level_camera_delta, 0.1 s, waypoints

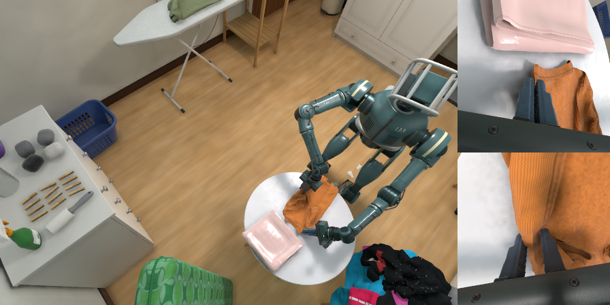R 455 1404 519, -16 98 -14, 68 0 -73, 20. L 432 1398 283, -70 68 21, -24 -51 83, 3. Base. Camera 2134, 2 88 47, 100 -2 0

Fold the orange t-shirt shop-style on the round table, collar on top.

R501500499501500501480 L500500500501500499497 B500500500
